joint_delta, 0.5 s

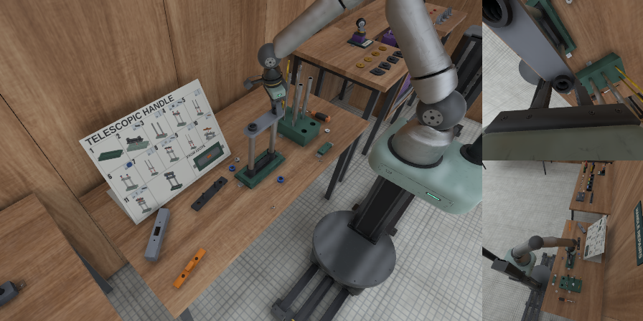R joints 92 38 30 104 -30 56 -16, 177 -459 967, -18 10 -98, -51 -86 0, 41. Torso joints 584. Base. Camera 897 41 1633, -49 -46 -74, -69 72 0

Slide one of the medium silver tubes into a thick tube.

R536470521501514524479500 T499
